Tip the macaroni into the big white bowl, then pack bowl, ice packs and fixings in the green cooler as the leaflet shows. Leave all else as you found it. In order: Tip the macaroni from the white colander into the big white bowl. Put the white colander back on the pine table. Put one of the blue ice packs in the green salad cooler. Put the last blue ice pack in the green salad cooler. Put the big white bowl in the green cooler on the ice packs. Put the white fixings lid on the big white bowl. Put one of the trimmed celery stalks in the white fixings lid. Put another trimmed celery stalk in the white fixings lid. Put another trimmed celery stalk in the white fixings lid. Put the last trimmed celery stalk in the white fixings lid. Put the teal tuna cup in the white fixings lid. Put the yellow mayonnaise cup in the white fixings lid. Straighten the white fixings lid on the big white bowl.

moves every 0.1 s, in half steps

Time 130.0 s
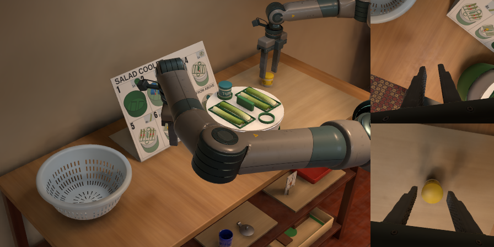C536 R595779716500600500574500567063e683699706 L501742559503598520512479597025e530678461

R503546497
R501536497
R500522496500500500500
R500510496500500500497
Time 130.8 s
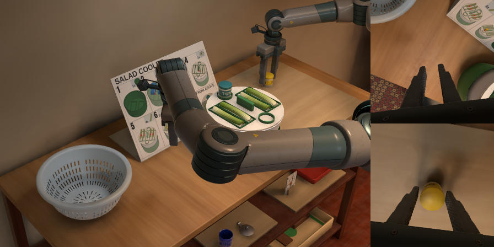C536 R595785716500600500574500567054e682702706 L501743559503598520512480597025e530678461

hold
R501498497500500500497
R501498497
R501498497500500500497
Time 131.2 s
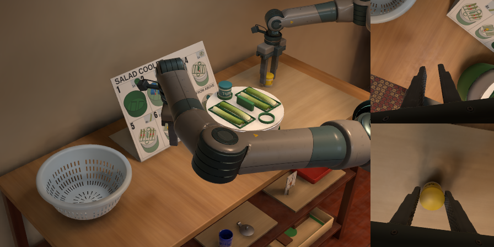C536 R595785716500600500574500567048e682702706 L501743559503598520512480597025e530678461

hold
R501500497500500500497
hold
R500500496502500499497
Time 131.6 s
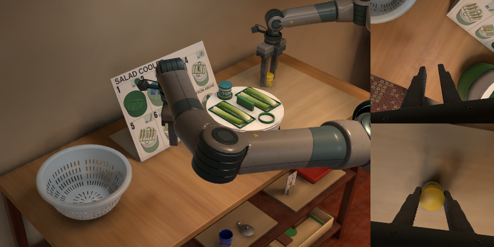C536 R595785716500600499574500567046e682702706 L501743559503598520512480597025e530678461

hold
R502498495
R503480497
R501456497
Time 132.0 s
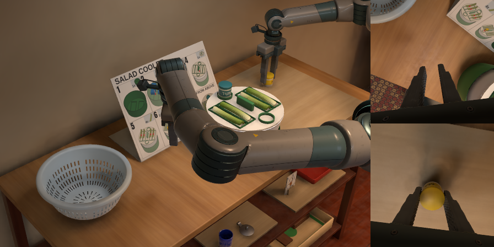C536 R595784715500600500574500567046e682702706 L501743559503598520512480597025e530678461

R498426490
R496406474
R491404437
R485414403e453460490
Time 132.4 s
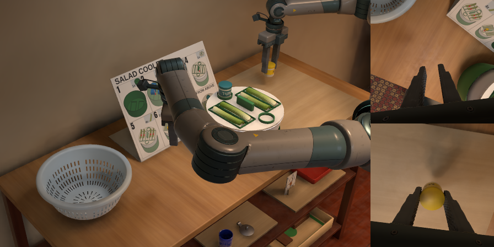C536 R594769710500600500574500567046e683696706 L501742559503598520512480597025e530678461

R481426377
R479432365
R478434361
R478436361
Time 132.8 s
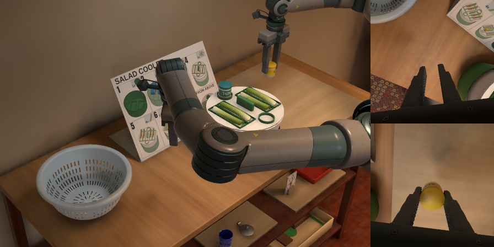C536 R590757687500600501574499567046e678688704 L501743559503598520512480597025e530678461

R478434361
R478436361e417464472
R477434359
R477436359
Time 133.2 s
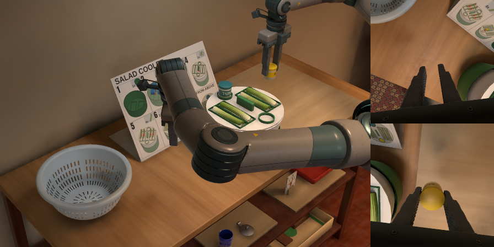C536 R586745664500600501574499567046e667680700 L501743559503598520512480597025e530678461

R478442357
R477448355
R477456353498498501500e400468444
R476462351e399470437
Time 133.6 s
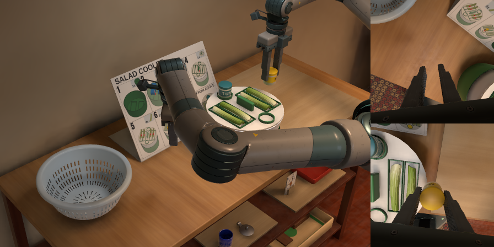C536 R582736639500600501574499568046e652672692 L501743559503598520512480597025e530678461

R478468350e399472431
R478474350e400480427
R478486357e403488425
R480498368e411500429
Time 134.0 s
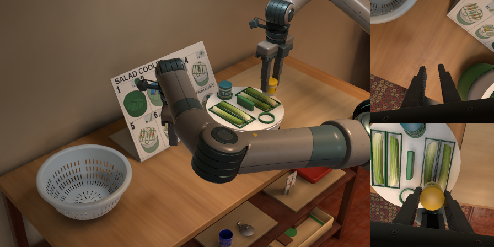C536 R578732614500600501573499568046e636664679 L501743559503598520512479597025e530678461

R484512389e424512439
R488524411e439522452
R492530434
R496528456
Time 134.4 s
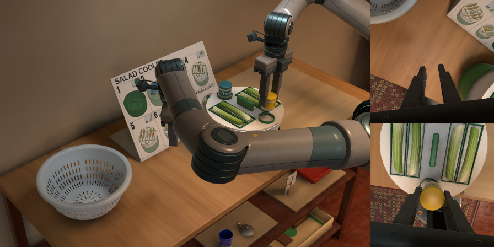C536 R575736600500600501573499568046e625664669 L501743559503598520512479597025e530678461

R499518475
hold
hold
hold
hold
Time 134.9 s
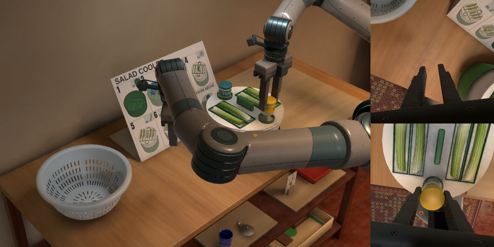C536 R575738598500600500573500568046e623665667 L501743559503598520512479597025e530678461

hold
hold
R504502499
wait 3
R504516499
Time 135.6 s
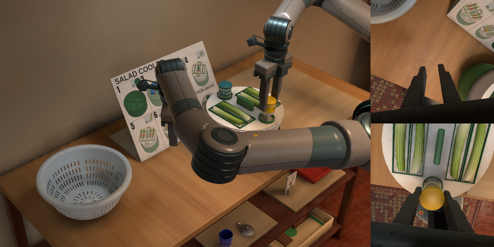C536 R575738598500600500573500568046e623665667 L501743559503598520512479597025e530678461

R504532500
R504540500
R502536499
R502522499
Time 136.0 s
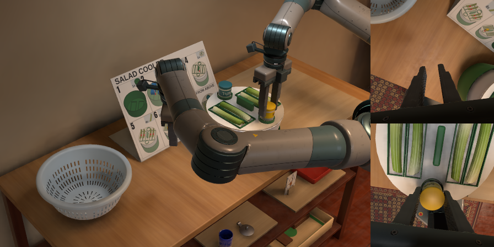C536 R575744598500600500573500568046e622669668 L501743559503598520512479597025e530678461

R503512497
hold
hold
hold
R504500499500498500510
